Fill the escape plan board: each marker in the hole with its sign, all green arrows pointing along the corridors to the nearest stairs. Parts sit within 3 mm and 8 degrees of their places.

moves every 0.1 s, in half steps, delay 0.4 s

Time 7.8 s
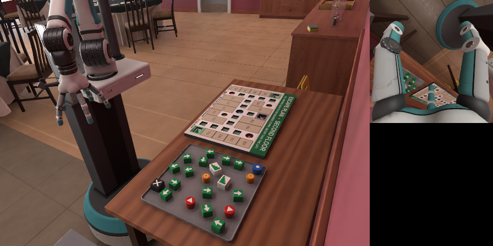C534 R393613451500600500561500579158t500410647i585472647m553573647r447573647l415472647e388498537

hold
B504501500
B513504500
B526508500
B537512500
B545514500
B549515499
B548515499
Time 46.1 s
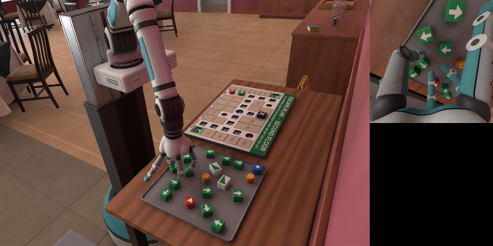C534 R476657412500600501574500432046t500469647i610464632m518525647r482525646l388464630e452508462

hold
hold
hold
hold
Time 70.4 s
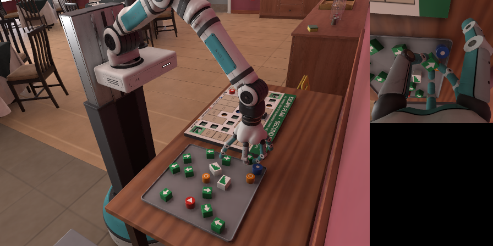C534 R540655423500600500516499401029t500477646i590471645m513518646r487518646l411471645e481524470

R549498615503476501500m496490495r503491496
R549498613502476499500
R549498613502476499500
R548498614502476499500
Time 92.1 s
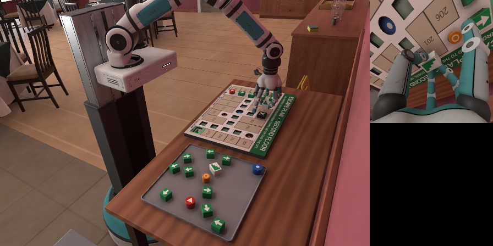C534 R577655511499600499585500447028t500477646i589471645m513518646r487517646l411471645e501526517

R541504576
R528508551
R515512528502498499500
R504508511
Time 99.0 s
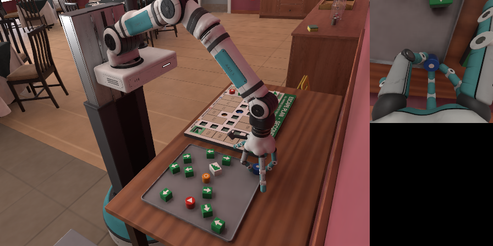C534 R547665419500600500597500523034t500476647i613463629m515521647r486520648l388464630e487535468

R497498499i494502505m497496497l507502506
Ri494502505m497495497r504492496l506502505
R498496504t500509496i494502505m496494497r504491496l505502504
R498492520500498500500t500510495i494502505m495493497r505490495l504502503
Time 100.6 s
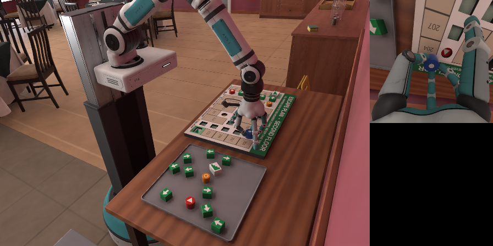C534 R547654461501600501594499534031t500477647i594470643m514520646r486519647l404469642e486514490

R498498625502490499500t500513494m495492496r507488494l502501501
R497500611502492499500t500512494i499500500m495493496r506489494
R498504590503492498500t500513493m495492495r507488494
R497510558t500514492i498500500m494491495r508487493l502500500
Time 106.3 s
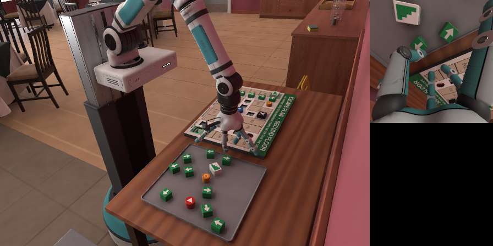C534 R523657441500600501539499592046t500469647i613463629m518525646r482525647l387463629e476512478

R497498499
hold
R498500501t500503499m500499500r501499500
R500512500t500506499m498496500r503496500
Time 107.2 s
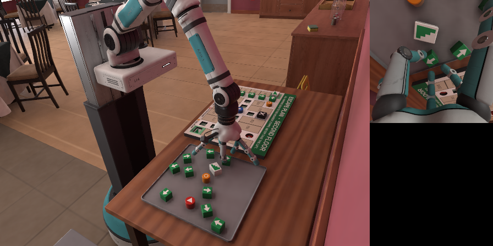C534 R521662433500600500533500594043t500472646i613463629m518524646r482524647l387463629e476516472

R498488501t500502499m499499499r501498499
R498476501t500505497i497501503m498496498r503496497l503501503
R497462499t500510495i494502505m497495497r504494496l506502505
R497454499i494502505m496494497l506502505
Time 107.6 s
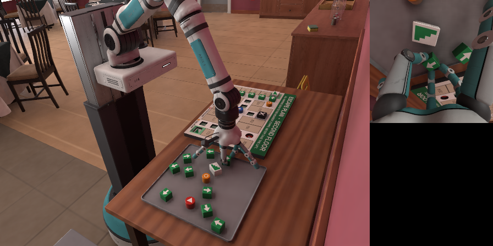C534 R521665433500600500533500594033t500476647i613463629m515520647r486520647l387463629e478518471

R497466499i494502505r504493497l506502505
Ri494502505r503493497l506502505
Ri494502505l506502505
Ri494502504m497494497l506502504
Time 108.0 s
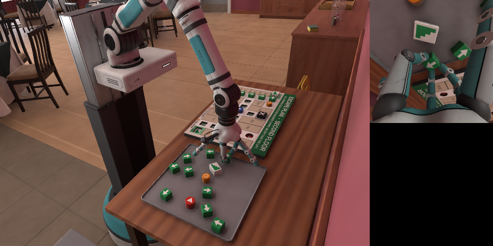C534 R521661433500600500533500594031t500477646i610464631m514519646r487519646l390464631e476515473

R499498503t500510495i494502504m496493496r504492496l506502504
R501492513500508500500t500512494i494502504m495491495r505490495l506502504
R504486526500518500500t500513494i493502504l507502504
R508486544500532500500
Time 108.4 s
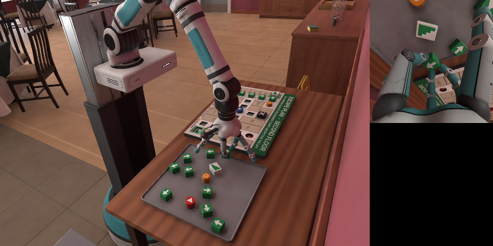C534 R521657433500600500533500594030t500477646i603466637m513519646r487519646l397466637e474513474

R515490559500544500500m496491496
R519496575500552500500i497501502l503501501
R521496581500556500500
R518498585500558500500i498501501r505490495l503501501
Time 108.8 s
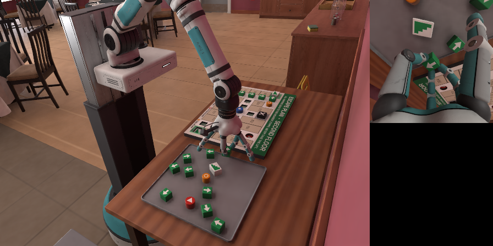C534 R522655436500600500539500592029t500477646i596469642m513519646r487518646l404469642e475512476

R518498585502560499500
R520498584502560499500
R520498584500558500500
R520498584500558500500i499500500
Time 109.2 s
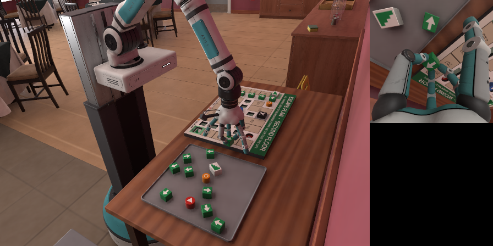C534 R526654451500600500570500572029t500478646i592470644m513519646r487519646l409470644e477508484

R518498585502560499500
R519498582502560499500
R519498582502560499500
R520498584502560499500
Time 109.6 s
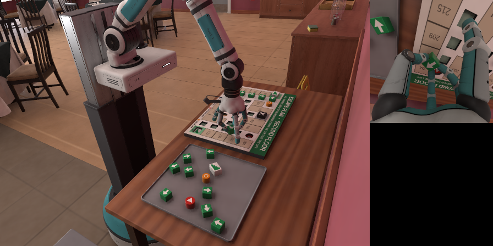C534 R531654469500600499594501535029t500478646i590471645m513519646r487518646l411471645e480507493

R519498582502558499500m497490496r504489495
R516502572502550499500
R512506558502540499500
R508510537500528500500
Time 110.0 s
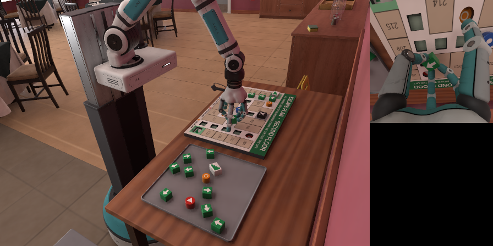C534 R536654488500600499600500491029t500478646i589471645m513519646r487518646l411471645e483506503

R503512521500516500500
R499508510502508499500
R498500501502502499500
hold
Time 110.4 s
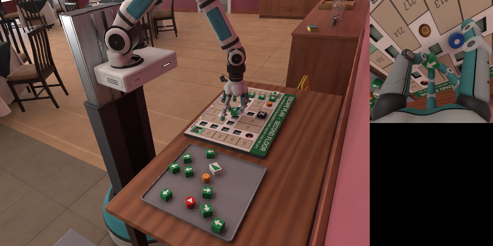C534 R540655504500600500589500455029t500477646i589471645m513518646r487518646l411471645e485507511

R497498499
hold
hold
R497510499
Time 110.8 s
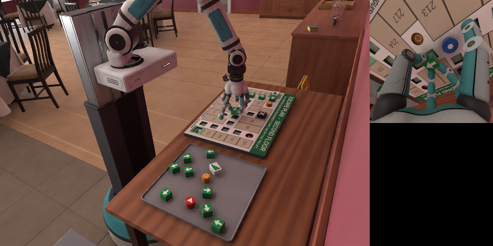C534 R541657506500600500585500448029t500477646i589471645m513518646r487518646l411471645e487508512

R497522499
R500522500t500513493m497490496r503489495
R497516499
R497514499
R497516499
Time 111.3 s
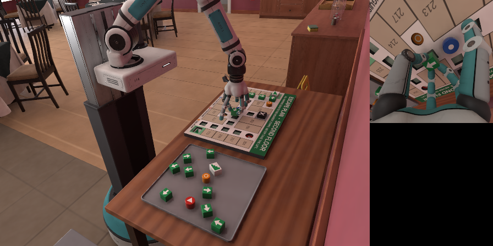C534 R541659506500600500585500448029t500477646i589471645m513518646r487518646l411471645e487509512

R497510499
hold
hold
Rt500507497m499495498r501495498
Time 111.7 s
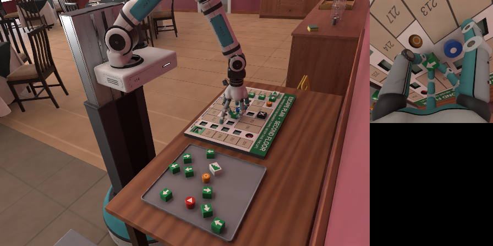C534 R541663506500600500585500448029t500477646i589471645m513518646r487518646l411471645e490512512

R497500499t500501500m500499500r500499500
Rt500499500m500501500r500501500
Rm501501500r499501500
Rt500499500
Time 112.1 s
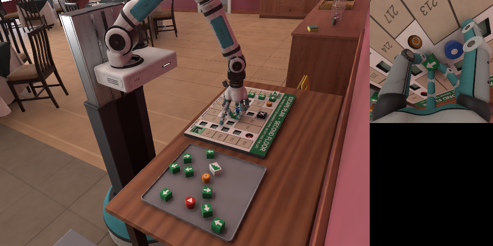C534 R541664506500600500585500448029t500477646i589471645m513518646r487518646l411471645e491513512

R498496501m501501500r499501500
R498482501t500497500m503502500r497502500
R496468498t500496500
R491466482t500498500i504499498r498502500l496499498
R483472464i513496493m501501500l486496492
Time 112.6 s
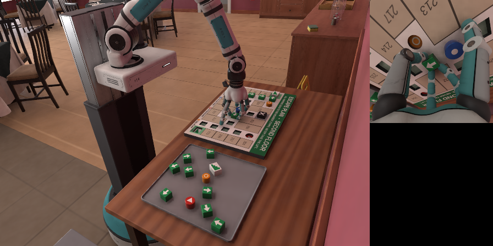C534 R541664506500600500585500448033t500475647i589471645m514520646r486520647l411471645e491513512

R474480441i516495490m500501500l484495491
R464488421i515495490m500501500r500501500l487496492
R457494405t500499500i511496491l489496492
R453496395i508498494l493498494
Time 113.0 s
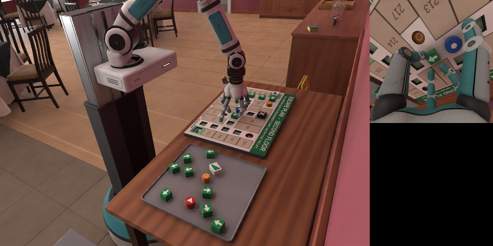C534 R540659504500600500585500448039t500472647i591470644m517522646r483522647l409470644e488509511

R453498391l495498495
R451498392i503499498l497499497
R451498392
R452498389
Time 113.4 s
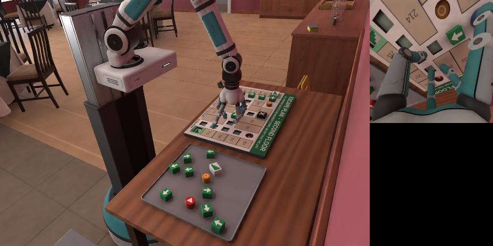C534 R532657486500600501585500448040t500472647i609464633m517523646r483523647l392465633e483506502

R452498389i501500499
R451498392
R453498391
R453500391
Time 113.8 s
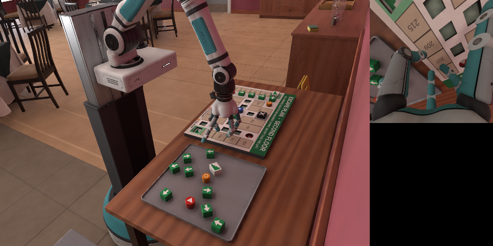C534 R522657462500600501585500448041t500471647i612464630m517523646r483523647l388463629e478506490

R453498391
R453500395
R459502408
R466508425
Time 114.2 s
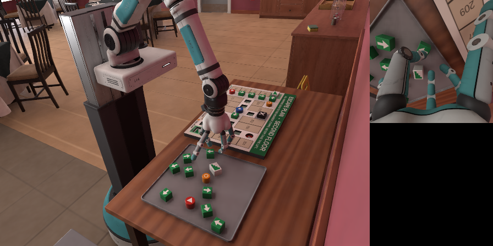C534 R513657442500600501585500448041t500471647i611464631m517523646r483523647l388463629e471508477

R476514449
R485520472
R494512490
hold
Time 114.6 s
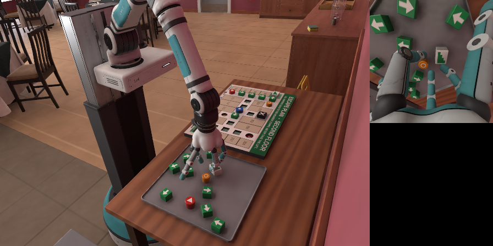C534 R502657417500600501585500448041t500471647i611464631m517523646r483523647l388463629e466512466

hold
hold
hold
hold
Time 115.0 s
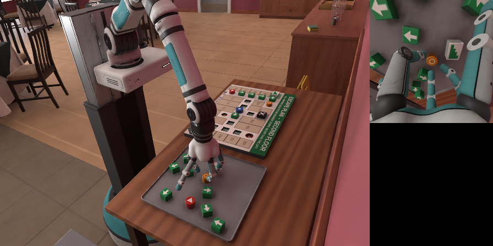C534 R500661411500600501586500448041t500471647i611464631m517523646r483523647l388463629e464517461

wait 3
R501512502t500504500m498498500r502497500
R501524502t500505500m497496500r503496500
R500522500t500505500r503496500
R498512501t500505500m497496500r503496500
R498506501t500505500m497496500r503496500
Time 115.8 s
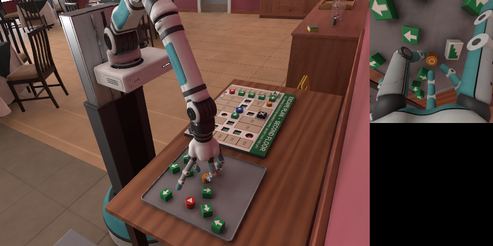C534 R500661411500600500585500448041t500471647i611464631m517523646r483523647l388463629e464516462

R497500502t500505500m497496500r503496500
R498488501t500505500m497496500r503496500
R498476501t500502499i501499499m499498499r502498499
R498462501t500506496i499500500m497496497r503496497l502501502
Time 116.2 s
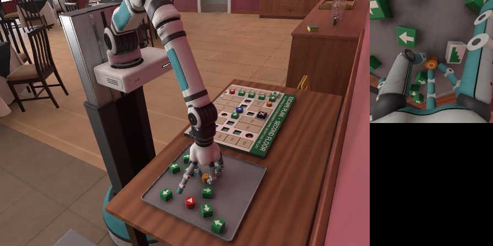C534 R500665411500600500585500448029t500478647i611464631m513518647r487518647l388463629e466519460

R498454501t500509494i496501503m495494495r505493495l506502505
R498468501i494502505
R498488501i494502505l506502505
Rt500508496i494502505m496494497l506502505
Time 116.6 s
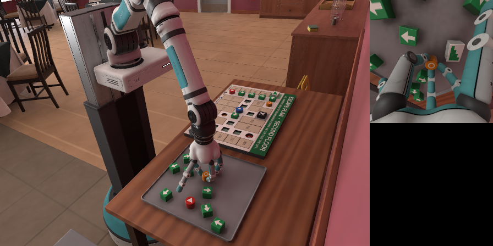C534 R500662412500600500585500448025t500480648i611464631m512517647r488517648l388463629e465518461

Ri494502505l506502505
R499496503t500510495i494502504m495493496r505493495l506502504
R502492520t500512494i494502504m494491495r507491494l506502504
R508488540i497501502l507502504
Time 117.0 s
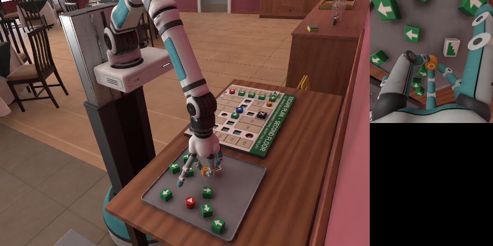C534 R500657412500600500585500448023t500481646i606465635m512516646r488516647l393465634e464514463

R516488565i496502502l507502504
R522490587m493491495l506502503
R526496606i497501502l505502503
R529498613i496501502l504501502
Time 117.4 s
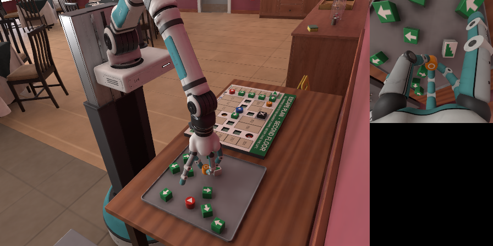C534 R501656414500600500585500448023t500481646i598468641m512516646r488516646l401468640e464513464

R531498617
R529498618
R529498618
R529498618i498501501
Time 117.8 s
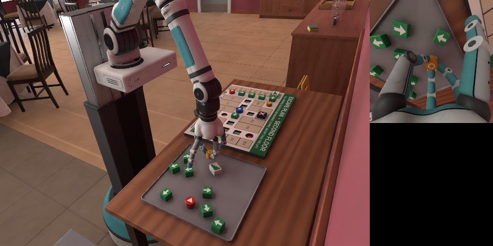C534 R506655434500600500585500448023t500481646i595469643m512516646r489516646l409470644e467508473

R529498618
R529498618
R531498617
R531498617
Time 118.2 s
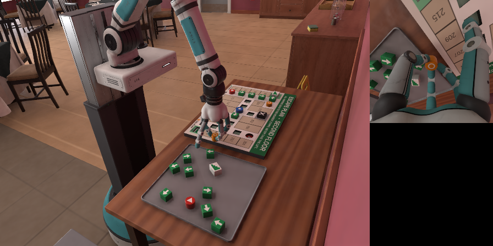C534 R514655459500600499585500448023t500481646i591471645m512516646r488516646l410471645e472503485

R529500618
R529500613
R525502599
R521504581
